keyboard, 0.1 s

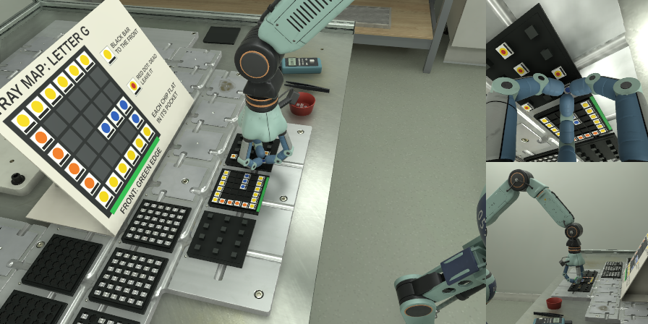R 12 594 603, 0 100 1, 26 1 -97, 9, tips 0 -13 133, 11 6 133, -11 6 133. Base. Camera 606, -3 70 71, 100 5 0

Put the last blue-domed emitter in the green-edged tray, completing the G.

> r3 e1 x9
